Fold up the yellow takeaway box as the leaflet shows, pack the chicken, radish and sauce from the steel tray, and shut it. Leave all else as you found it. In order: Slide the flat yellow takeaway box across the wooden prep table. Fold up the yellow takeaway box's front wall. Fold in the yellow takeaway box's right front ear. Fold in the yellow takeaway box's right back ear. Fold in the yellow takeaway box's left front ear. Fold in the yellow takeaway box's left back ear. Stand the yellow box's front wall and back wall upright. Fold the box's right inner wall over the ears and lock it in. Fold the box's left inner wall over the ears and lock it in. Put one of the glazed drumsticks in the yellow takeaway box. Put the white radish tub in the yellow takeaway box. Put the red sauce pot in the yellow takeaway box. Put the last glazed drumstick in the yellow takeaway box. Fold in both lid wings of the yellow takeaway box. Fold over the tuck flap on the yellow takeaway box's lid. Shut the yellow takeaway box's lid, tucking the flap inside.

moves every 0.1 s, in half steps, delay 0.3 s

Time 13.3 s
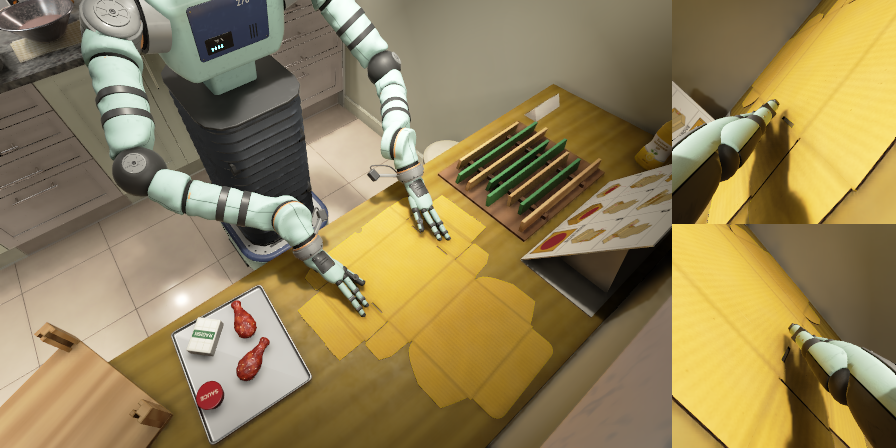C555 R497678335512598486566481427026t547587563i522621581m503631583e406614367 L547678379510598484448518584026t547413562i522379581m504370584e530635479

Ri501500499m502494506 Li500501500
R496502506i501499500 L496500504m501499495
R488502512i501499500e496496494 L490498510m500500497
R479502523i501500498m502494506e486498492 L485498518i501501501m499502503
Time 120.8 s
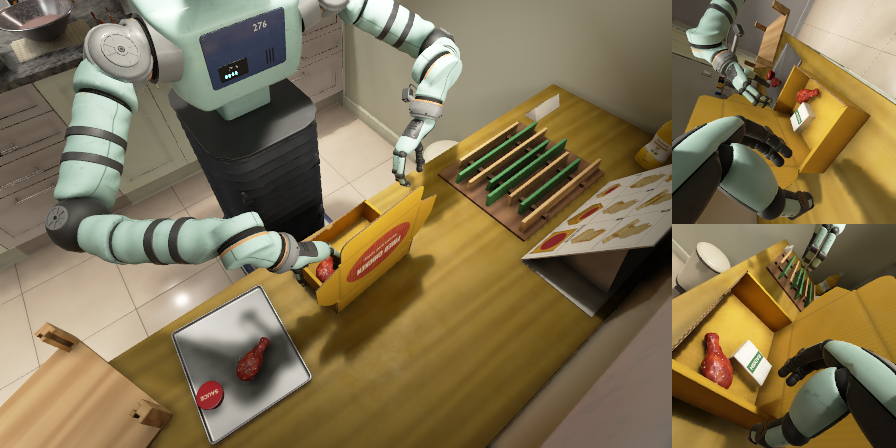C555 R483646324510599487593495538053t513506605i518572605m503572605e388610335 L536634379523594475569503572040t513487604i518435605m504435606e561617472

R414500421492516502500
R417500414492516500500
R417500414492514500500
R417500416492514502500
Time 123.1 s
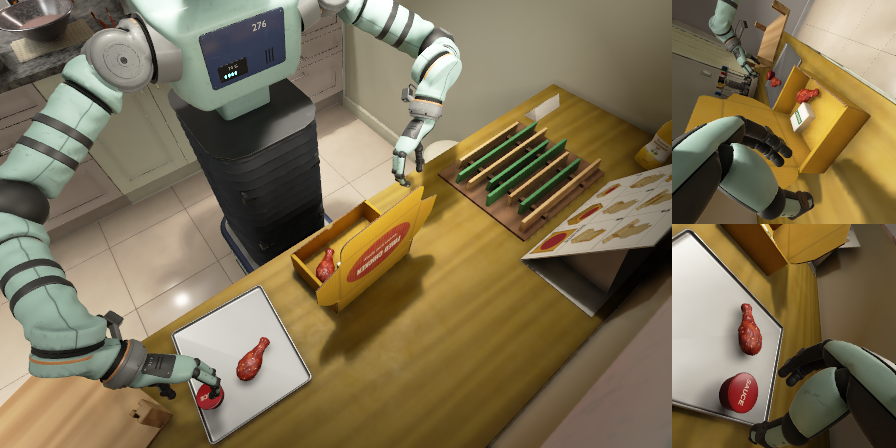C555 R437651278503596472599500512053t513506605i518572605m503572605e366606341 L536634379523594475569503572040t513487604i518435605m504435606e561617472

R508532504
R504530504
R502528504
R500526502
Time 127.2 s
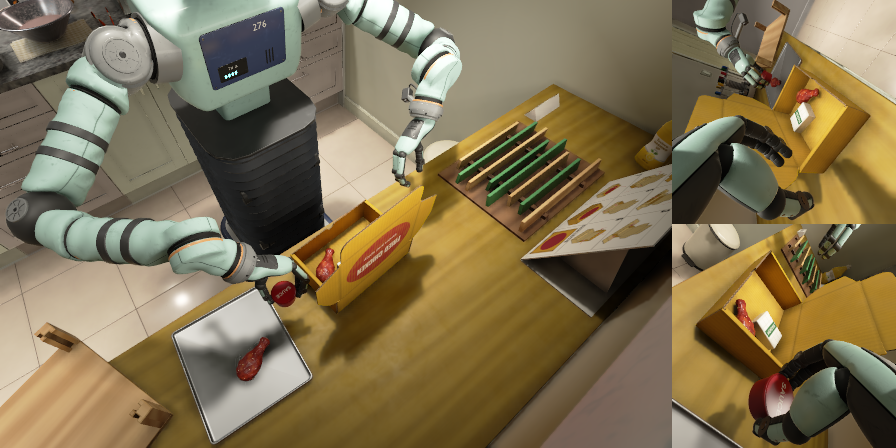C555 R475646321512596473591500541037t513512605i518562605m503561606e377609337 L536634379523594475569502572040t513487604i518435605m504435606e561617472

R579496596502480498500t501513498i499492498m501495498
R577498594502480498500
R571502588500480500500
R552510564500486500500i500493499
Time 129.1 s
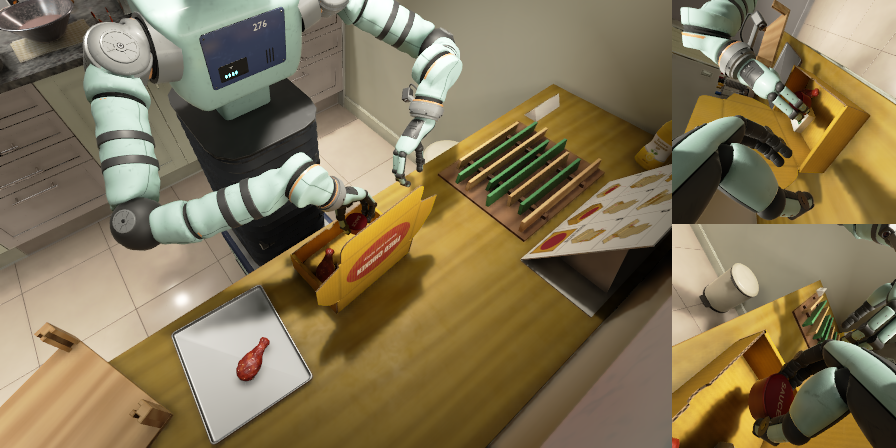C555 R508649360519596478576500566037t513511604i518562605m504561605e413617339 L537634379523594475569503572040t513487604i518435605m504435606e561617472

R498556502e497534520
R498550500
R498536502
R498524502
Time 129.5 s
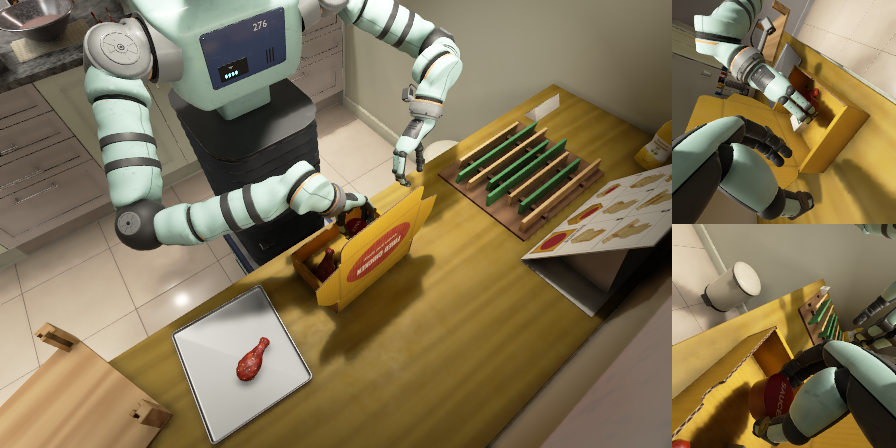C555 R508656360519596478576500566037t513511604i518562605m504561605e412622342 L537634379523594475569503572040t513487604i518435605m504435606e561617472

R498514502
R498504500
R498498500
hold
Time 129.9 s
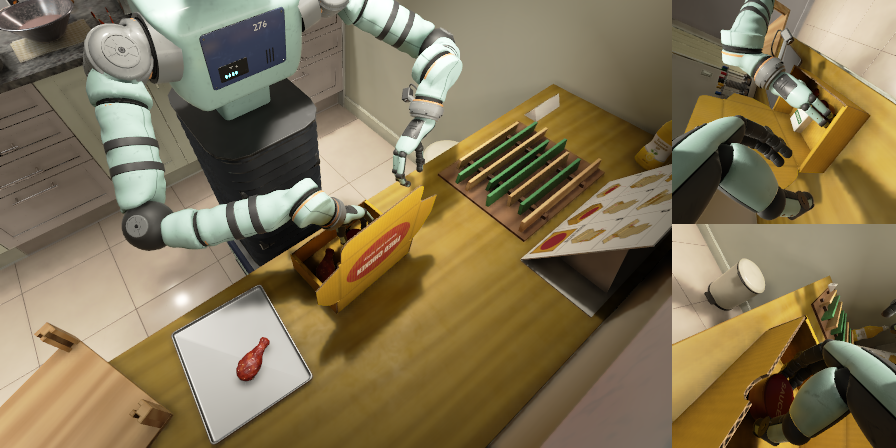C555 R508666360519596478576500566037t513511604i518562605m504561605e411627345 L537634379523594475569503572040t513487604i518435605m504435606e561617472

hold
Rt500505500i500497500m500498500
R498494502t499500500i500499500m500499500
R498492502t500499500i500501500m500501500
Rt500499500i500502500m500502500
R498496500t500498500i500503500m500503500
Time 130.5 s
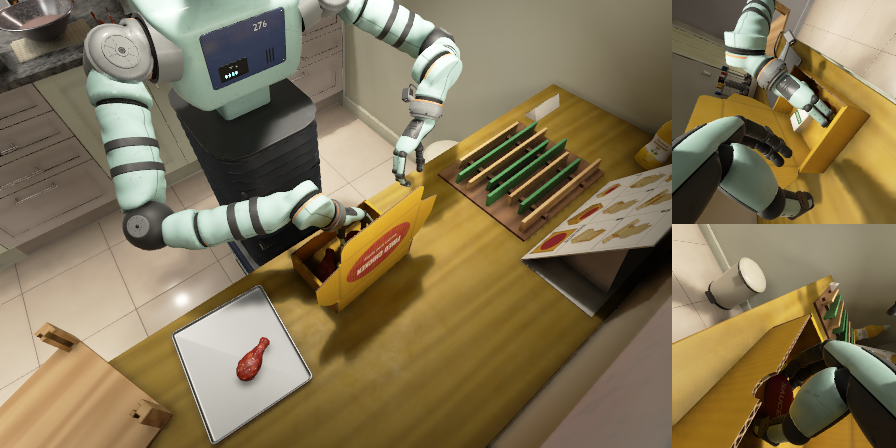C555 R508666360519596478576500566039t512510605i518563605m504561606e411627345 L537634379523594475569503572040t513487604i518435605m504435606e561617472

Rt500498500i500503500m500503500
Rt500496500i500503500m500503500
Rt500499500i500504500m500506500
R498494500t500501500
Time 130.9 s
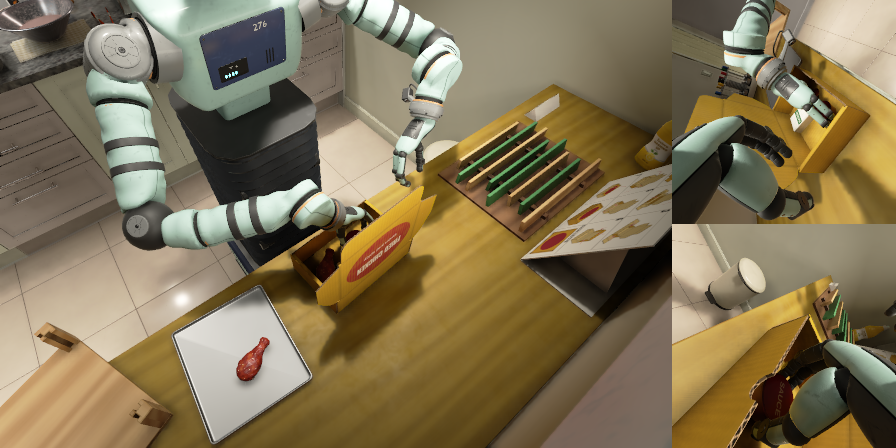C555 R508666360519596478576500566043t512508605i518565605m503564606e411627345 L537634379523594475569503572040t513487604i518435605m504435606e561617472

R498482500i499502500
R498464500t500502500
R496432500
R490410494502504500500
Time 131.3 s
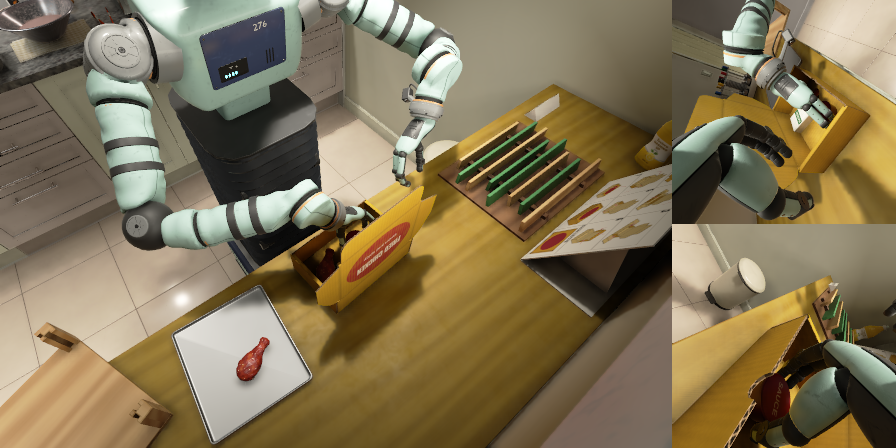C555 R508665360519596478576500566049t512507605i518569605m503569606e411626345 L537634379523594475569503572040t513487604i518435605m504435606e561617472

R471426469502518500500
R448454442500532500500
R430478420500542500500e426486486
R419492408500548500500e416494495
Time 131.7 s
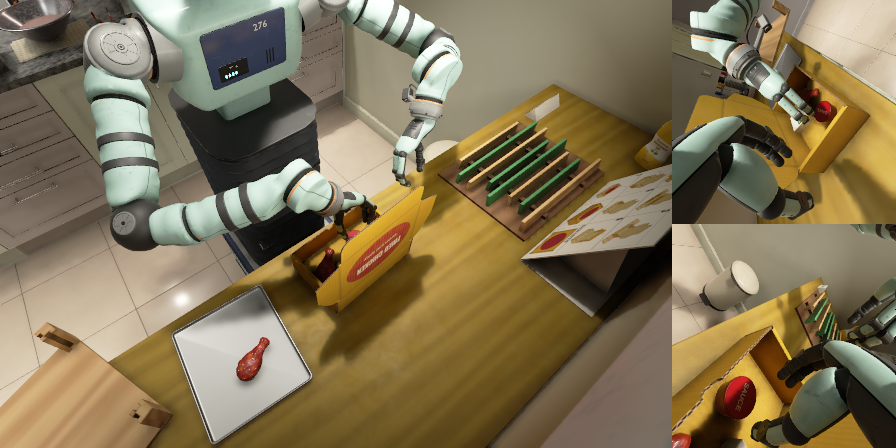C555 R506650358518596477578500563048t512508605i518569605m503570606e411620340 L537634379523594475569503572040t513487604i518435605m504435606e561617472

R419498404500552500500
R419500402500552500500
R419500402500552502500
R419500404498552502500
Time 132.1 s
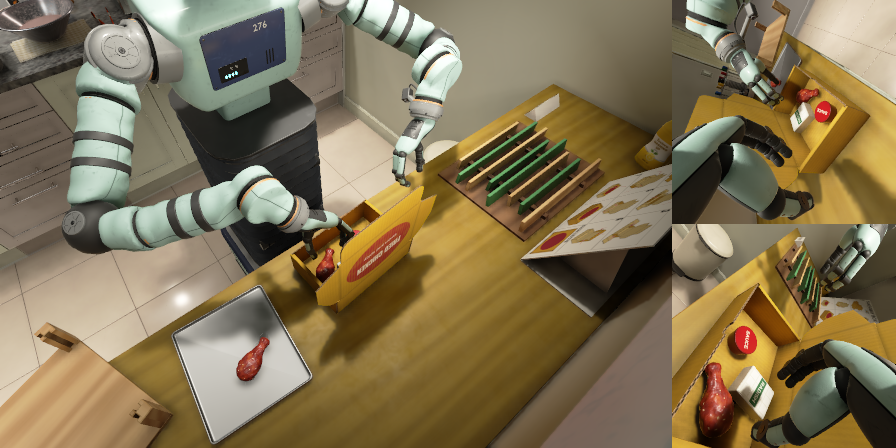C555 R491646339510596473594500534048t512508605i518569605m503570606e395615337 L536634379523594475569503572040t513487604i518435605m504435606e561617472

R417500404498552500500
R417500404498552500500
R421502404498550502500
R427506412500546502500
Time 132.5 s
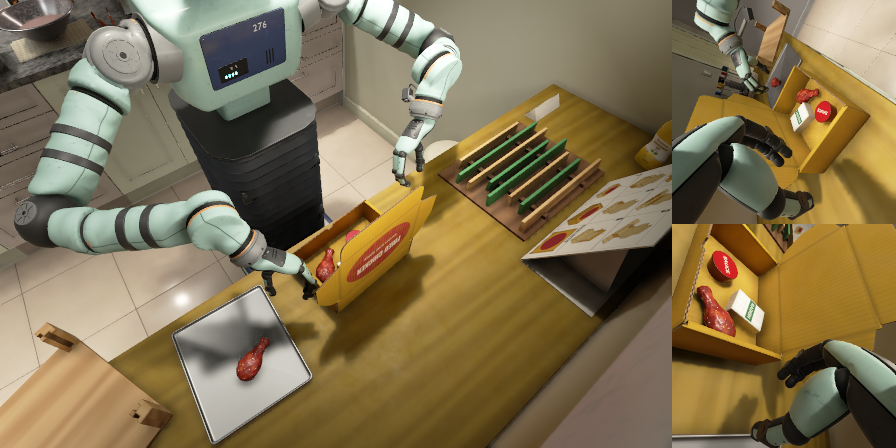C555 R472647317499596471600500494048t512508605i518569605m503570606e379611338 L536634379523594475569503572040t513487604i518435605m504435606e561617472

R446514438500534500500
R469520463498520500500
R486512484498510500500
hold
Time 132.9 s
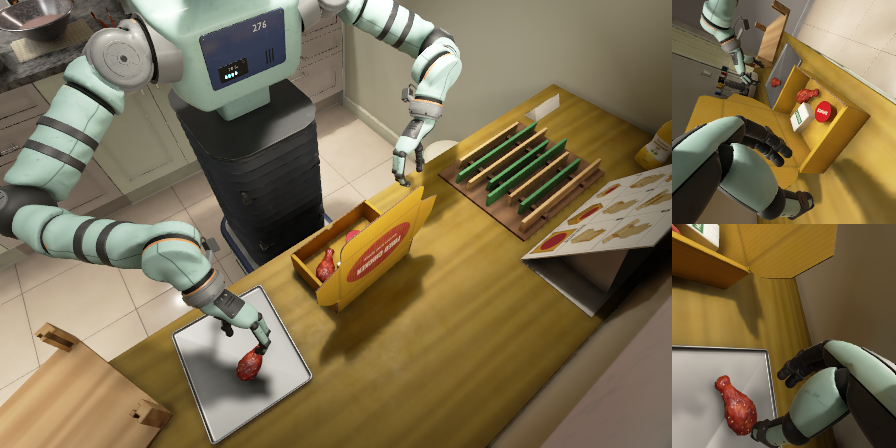C555 R456648297488596474591500459048t512508605i518569605m503570606e370607339 L536634379523594475569503572040t513487604i518435605m504435606e561617472

hold
hold
R500498502
hold
R502498504
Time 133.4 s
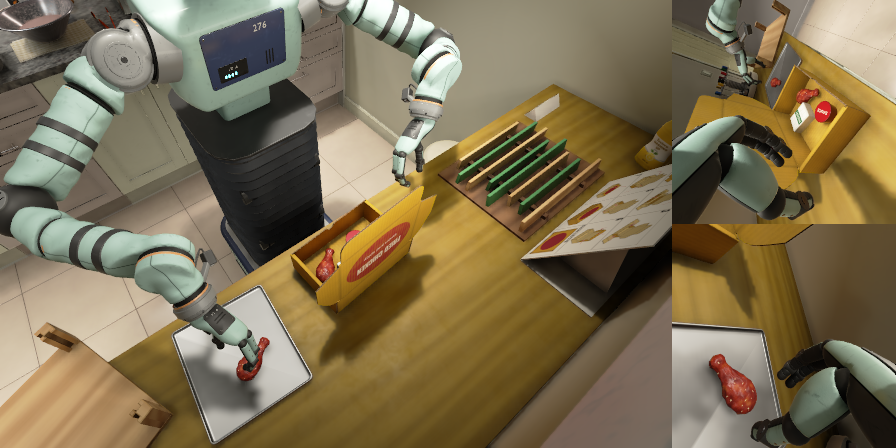C555 R453651294487596474588500453048t512508605i518569605m503570606e368608340 L536634379523594475569503572040t513487604i518435605m504435606e561617472

hold
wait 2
R502504500t500496500i500505500m500505500
R504514496
R506522494
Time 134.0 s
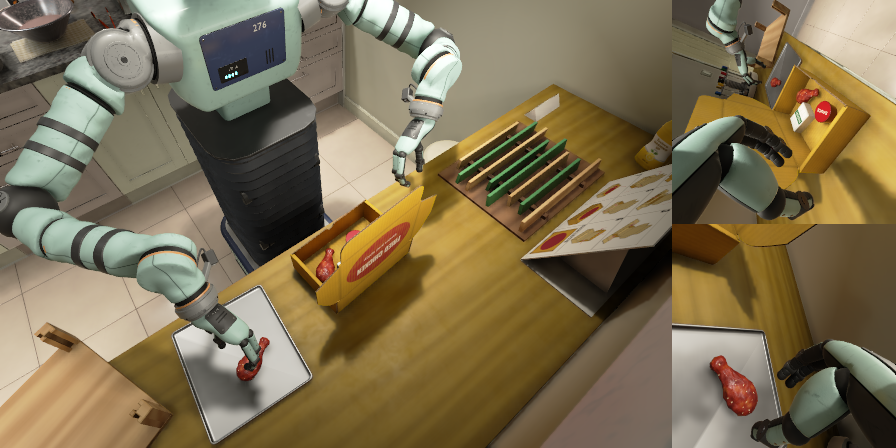C555 R453651294487596474588500453048t512508605i518569605m503570606e369608340 L536634379523594475569503572040t513487604i518435605m504435606e561617472

R508530494
R506532494
R504530498
R502528502
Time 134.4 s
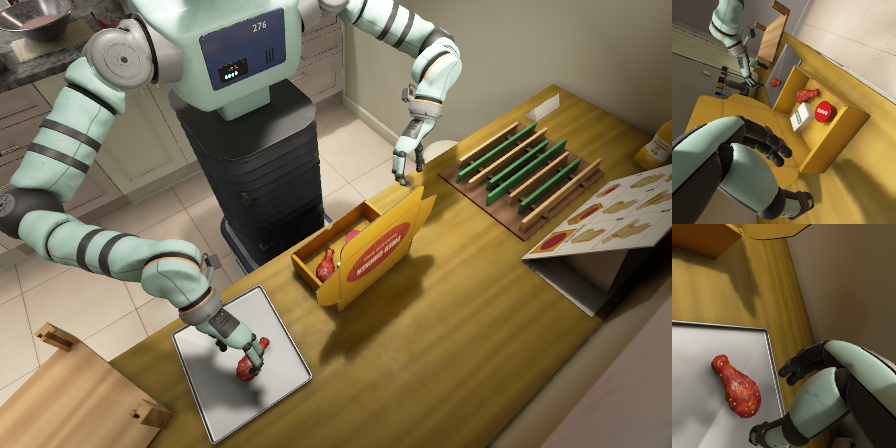C555 R454655293487596474588500453056t512505605i518574605m503574606e370610340 L536634379523594475569503572040t513487604i518435605m504435606e561617472

R498526502
R498520502
R500514502
hold
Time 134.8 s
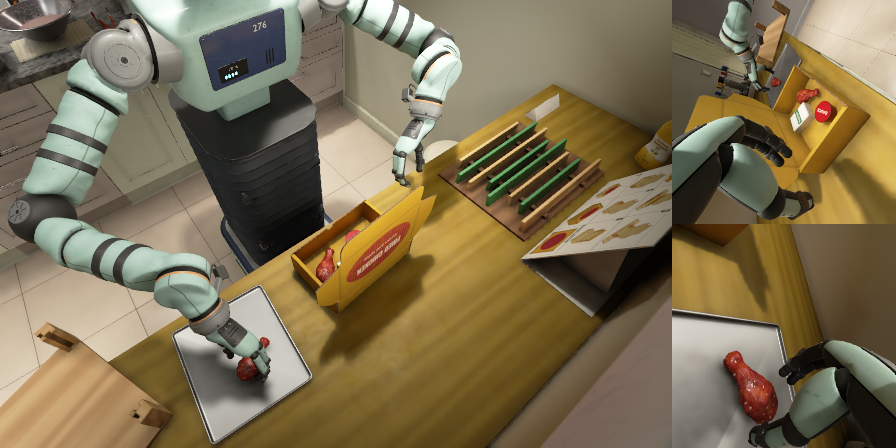C555 R455663292487596474588500453057t512505605i518574605m503575606e372615342 L536634379523594475569503572040t513487604i518435605m504435606e561617472

hold
hold
hold
hold
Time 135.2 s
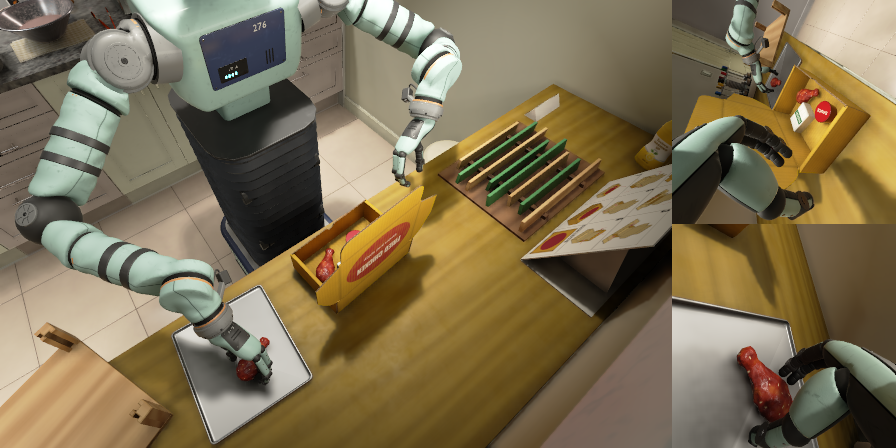C555 R455666292487596474589500453057t512505605i518574605m503575606e373616342 L536634379523594475569503572040t513487604i518435605m504435606e561617472

R498496502
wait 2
Rt500503500i500497500m500497500
Rt500505500i500495500m500495500
Ri500495500
Rt500504500i500495500m500495500
Rt500504500i500495500m500495500
Rt500504500i500495500m500495500
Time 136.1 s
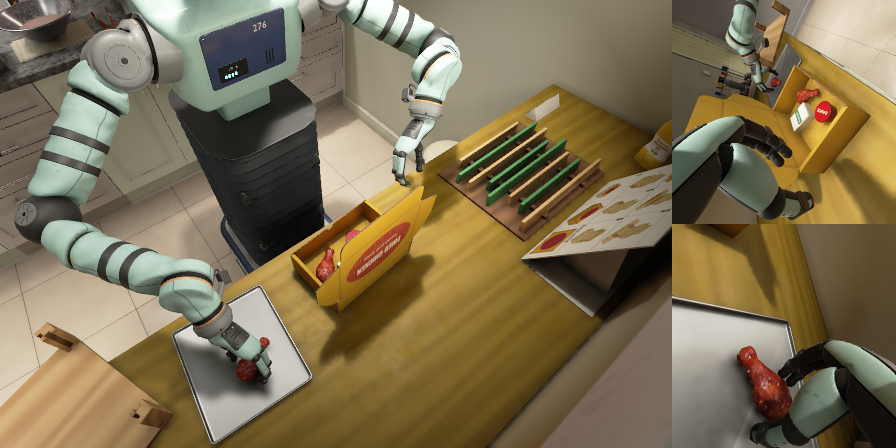C555 R455666292487596474589500453049t512508605i518570605m503571606e373616342 L536634379523594475569503572040t513487604i518435605m504435606e561617472

Rt500504500i500495500m500494500
Rt500504500i500495500m500494500
Rt500499500i501500500m500494500
Rt500503500i500499500m500499500
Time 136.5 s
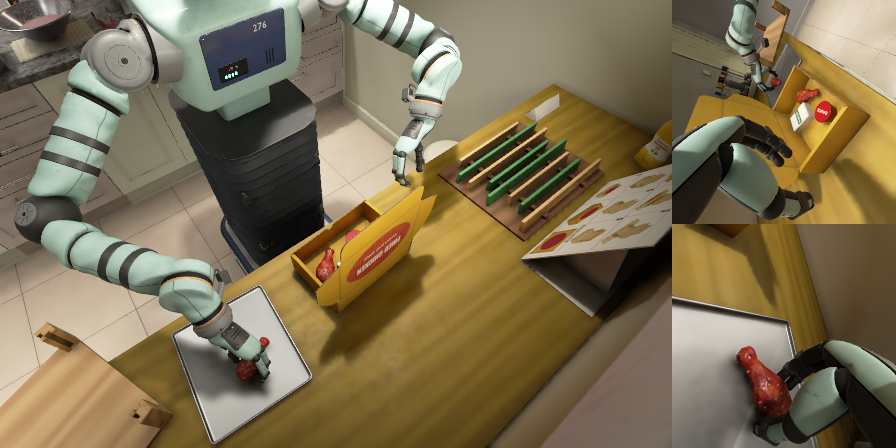C555 R455666292487596474589500453039t512512605i518564605m503565606e373616342 L536634379523594475569503572040t513487604i518435605m504435606e561617472

Rt501509499i500496499m500499499
Rt501515498i499493499m500498499
R498494502t501513498i500493499
R498486502t501513498i500491499m500494499
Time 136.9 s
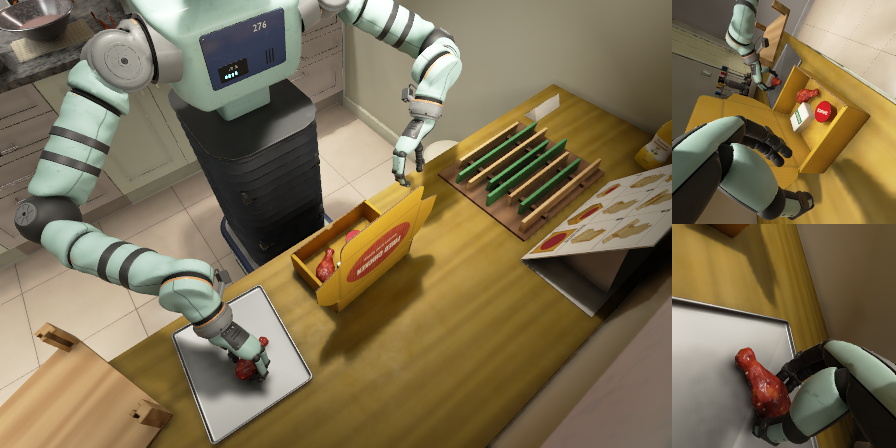C555 R455666292487596474589500453038t512512605i518563605m503562606e373616342 L536634379523594475569503572040t513487604i518435605m504435606e561617472

R500474502i500490498m500494498
R500450502t500512498
R500426506500498500500
R505418522500492500500
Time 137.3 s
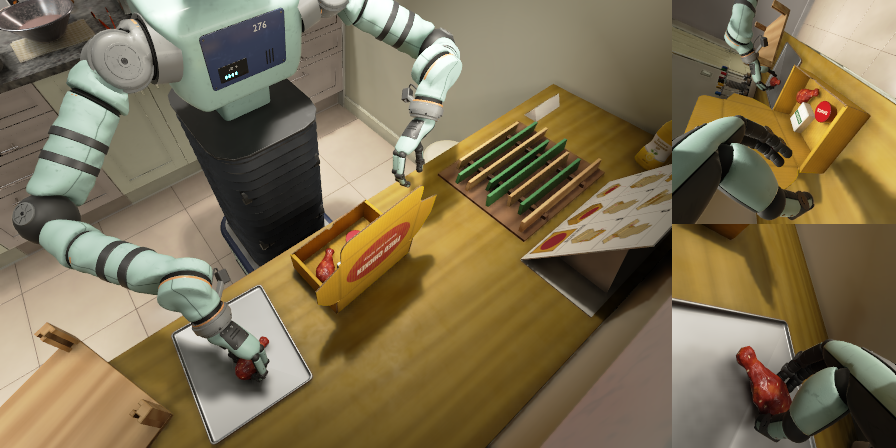C555 R455664292487596474589500453035t513515604i518563605m503562606e372616342 L536634379523594475569503572040t513487604i518435605m504435606e561617472

R511426546500484500500e494472492
R520452581500472500500
R531480607500462500500
R545494611502460500500
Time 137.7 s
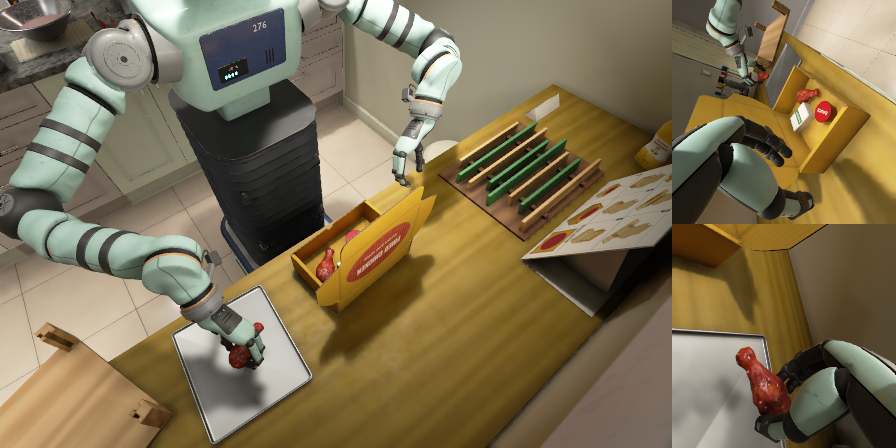C555 R456648297488596473591500459034t512514604i518562605m503561605e370608340 L536634379523594475569503572040t513487604i518435605m504435606e561617472

R561500602502464500500
R585500586502472500500
R602498573502478500500
R608496567500480500500
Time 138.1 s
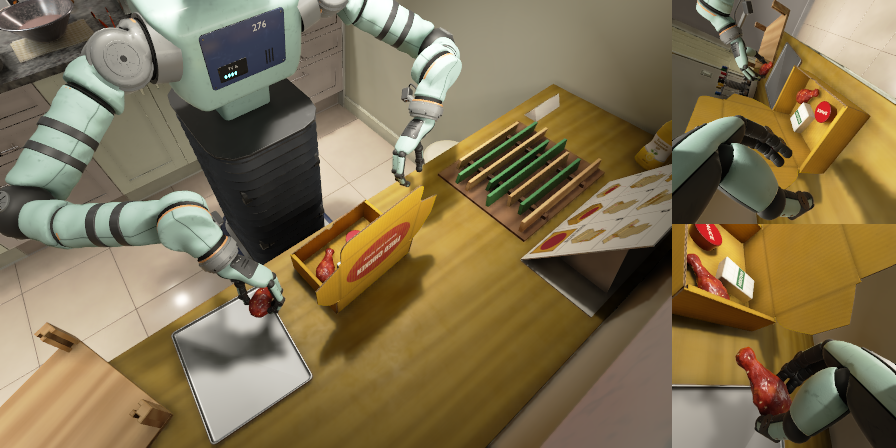C555 R466646319496595471599500486034t512514604i518562605m503561605e372609339 L536634379523594475569503572040t513487604i518435605m504435606e561617472

R608496565500482500500
R608496565500482498500
R608496565500480498500
R604498565500480498500e609514523
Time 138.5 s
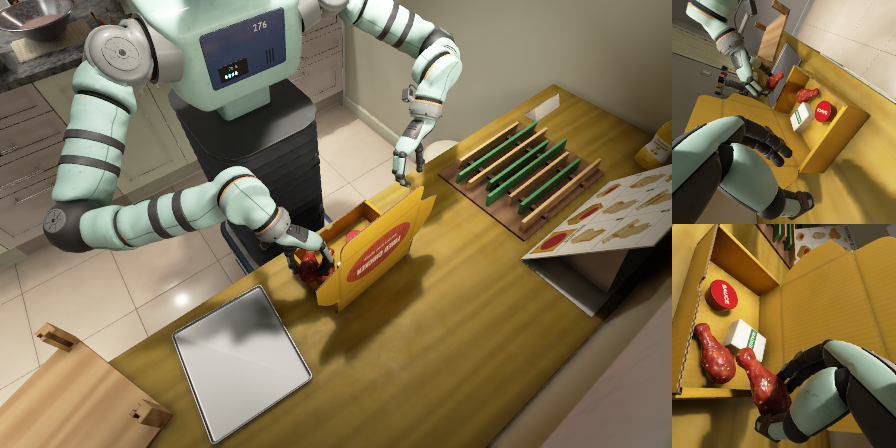C555 R487646332499596471600501500034t512514604i518562605m503561605e389614337 L536634379523594475569502572040t513487604i518435605m504435606e561617472

R598502559500482498500
R571510544500488498500
R543514527500494498500
R518508511502496498500
